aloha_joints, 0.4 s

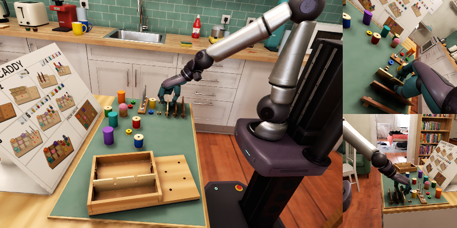R joints 52 4 24 124 41 18 -57, 448 -145 892, 5 -1 -100, 99 -12 5, 15, tips 15 32 125, 24 62 125, 7 62 125, -10 40 66, -21 39 60. Torso joints 546. Base. Camera 551 626 1310, -13 -84 -52, -99 10 10
[0.902, 0.077, 0.413, 2.168, 0.715, 0.317, -1.000, 0.16, 0.015, 0.032, 0.125, 0.024, 0.062, 0.125, 0.007, 0.062, 0.125, -0.010, 0.040, 0.066, -0.021, 0.039, 0.060, 0.546, 0.000, 0.000, 0.000]

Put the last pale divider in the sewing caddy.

[0.900, 0.080, 0.413, 2.167, 0.713, 0.315, -0.997, 0.09, 0.015, 0.038, 0.125, 0.024, 0.057, 0.125, 0.007, 0.056, 0.125, -0.010, 0.041, 0.065, -0.021, 0.039, 0.060, 0.546, 0.000, 0.000, 0.000]
